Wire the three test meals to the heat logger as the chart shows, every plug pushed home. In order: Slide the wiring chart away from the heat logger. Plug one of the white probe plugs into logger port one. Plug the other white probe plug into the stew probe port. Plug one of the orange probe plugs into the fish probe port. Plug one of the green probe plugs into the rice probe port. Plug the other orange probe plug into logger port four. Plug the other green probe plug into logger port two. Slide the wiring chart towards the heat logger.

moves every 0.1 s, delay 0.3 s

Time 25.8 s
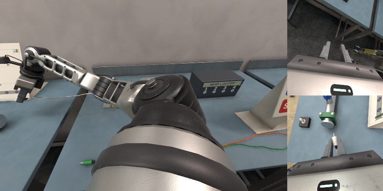C538 R368580345441577474459500591014e467562338 L358582207503577564596480520032e421558146 E423538

hold
R500500500
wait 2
R502499502499500501500
R505499506497502502500
R510498511494504504500
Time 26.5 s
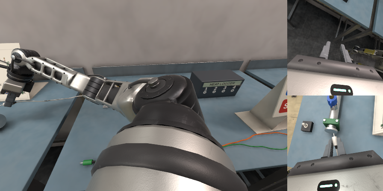C538 R363580340441576473458500591014e461560334 L358582207503577564596480520032e421558145 E423538

R514496515491505506500e518515508
R518493521489507509500e523518509
R522492525487508510500
R526491529487509510500
R528490531487509510500
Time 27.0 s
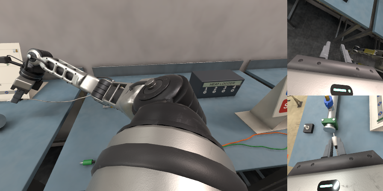C538 R368578345434568469463507593014e466564337 L358582207503577564596480520032e421558145 E423538

R531490533488509510500
R533490535489510509500
R535489537491511509500e532512504
R536489538492511509500e530512501
R536490538493511509500
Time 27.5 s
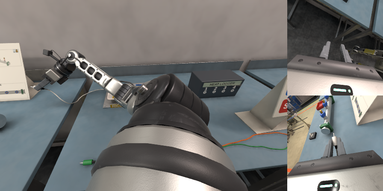C538 R383574362417547468477523595014e484573342 L358582207503577564596480520032e421558145 E423538

R536489539494512509500
R537489538496512508500
R538489538496512508500
R539489538497512508500e518507496
R539489537498512507500e515506496
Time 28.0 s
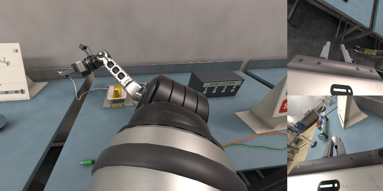C538 R403567383406528483493533594014e500578344 L358582207503577564596480520032e421558145 E423538

R539489536498513506500e514504497
R540489537498513506500
R541489536499513506500
R541489535499513506500
R542489535499513505500
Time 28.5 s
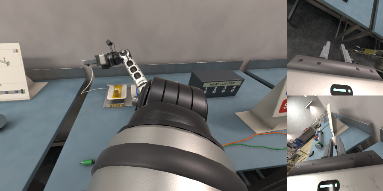C538 R425561403401514504509538592014e510581342 L358582207503577564596480520032e421558145 E423538

R543488534500513504500
R544487532500513503500
R546488530500514502500e510498501
R548489526501514501500
R549491521501513500500
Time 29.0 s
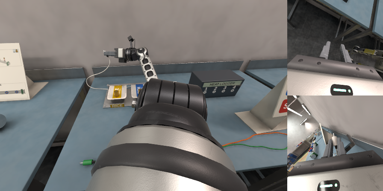C538 R448555422404505528527541587015e517580342 L358582207503577564596480520032e421558145 E423538

R551492514500513499500
R552493508500513498500
R553495502500512497500
R554497497500511496500e517506488
R554498493500511494500
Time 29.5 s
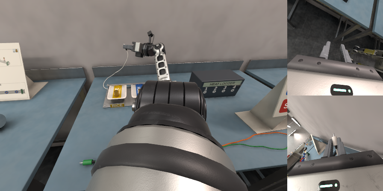C538 R475549433414504551548540578015e525579341 L358582207503577564596480520032e421558145 E423538

R553498490500510493500
R552498486500509491500
R552498484499509490500
R551498481498509488500
R550498479498507487500e522496487
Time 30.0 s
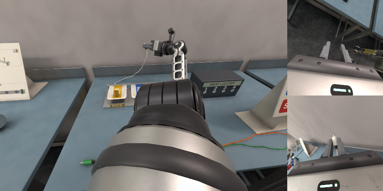C538 R505548430427512567567534566015e536582335 L358582207503577564596480520032e421558145 E423538

R549499477497506486500
R549500476497506486500
R548501473496506485500
R546502471495506484500
R542505468495505484500e522494479
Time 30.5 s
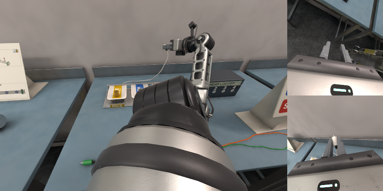C538 R532547418443530576582518554015e549581327 L358582207503577564596480520032e421558145 E423538

R538510464495504484500e518498476
R532515460494504486500e515503470
R526520457494504487500e511508466
R521525456494505489500
R518529457494505490500
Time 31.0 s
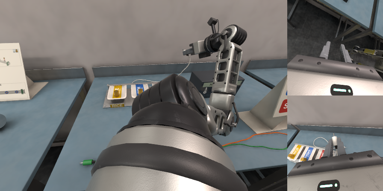C538 R555550400463551577589497545015e562577316 L358582207503577564596480520032e421558145 E423538

R518532459494505492500e501511454
R519534462493506495500e500508451
R521538467493507497500
R523541474493509500500
R525543482492511503500
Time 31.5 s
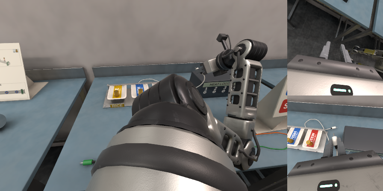C538 R567565377481565574592485537015e565583294 L358582207503577564596480520032e421558145 E423538

R526543489492512505500
R523539495493512506500e490509495
R519533499495510506500e492508501
R514522501496507505500
R509513500497505503500
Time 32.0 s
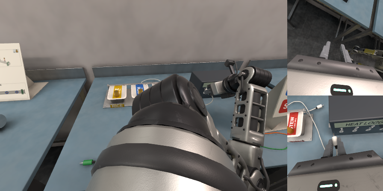C538 R580587366491574567598493521015e560588277 L358582207503577564596480520032e421558146 E423538

R504506500
hold
hold
hold
hold
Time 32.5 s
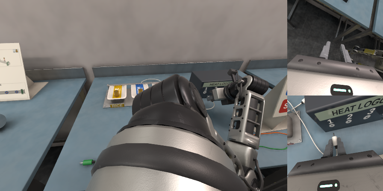C538 R585596367493577564599500511015e558590278 L358582207503577564596480520032e421558145 E423538

hold
R500499500
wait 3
R499499504
R499499508500501500500
R498499510
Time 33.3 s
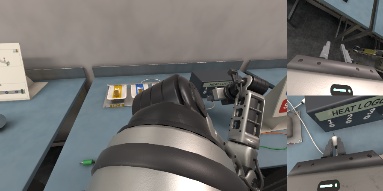C538 R585596366493577564599500511015e558590278 L358582207503577564596480520032e421558145 E423538

R498498511
R499499510
R499500509
R499500508501500500500
R499500508
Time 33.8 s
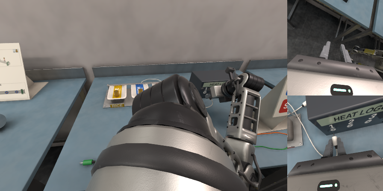C538 R584595370494577564599500510015e559590281 L358582207503577564596480520032e421558145 E423538

R499499507
R499499506
hold
hold
hold
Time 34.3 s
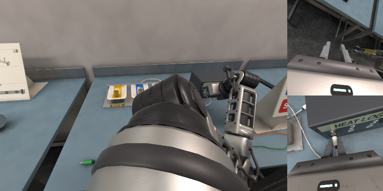C538 R584595374494577564600500510015e559589284 L358582207503577564596480520032e421558146 E423538

R499499504
R499500507
R499500508
R499500510
R498500511
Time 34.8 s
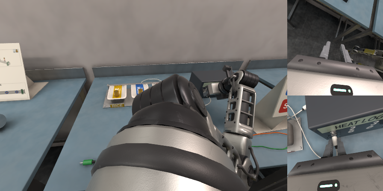C538 R584595375494577563600500510015e560589284 L358582207503577564596480520032e421558146 E423538

R498500511e497502509
R498500511
R498500513
R498500514
R498500512
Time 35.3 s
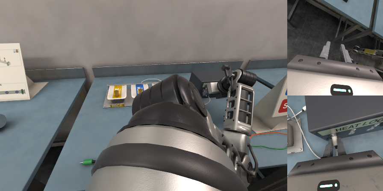C538 R584595377494577563599500510015e560589286 L358582208503577564596480520032e421558146 E423538

R499500507
R499500501
R500500499
R499500498
hold
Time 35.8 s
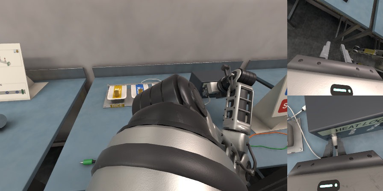C538 R584595377494578563599500510015e560589287 L358582208503577564596480520032e421558146 E423538

hold
R499500500
R499500502500500500518
hold
hold
